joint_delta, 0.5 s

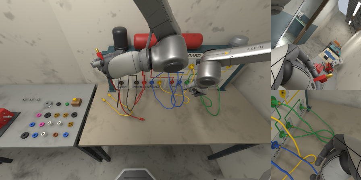R joints 102 76 -116 119 -112 64 -8, 556 -321 242, 44 35 -83, 0 -92 -39, 10, tips 17 32 122, 18 69 124, 7 47 80, -11 43 71. L joints 146 15 -127 103 -60 109 55, 461 112 511, 69 67 -29, 70 -71 4, 1, tips 18 -38 122, 20 -61 123, 7 -49 68, -11 -47 60. Torso joints 826. Base. Head -1 47. Camera 136 -4 704, 68 -1 -73, -1 -100 0

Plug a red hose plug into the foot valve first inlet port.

R500499500499501500499499t500500500i500500500m500500500r500500500 L603561546628351446458499t495486494i501512494m500500499r500500500 B500500500
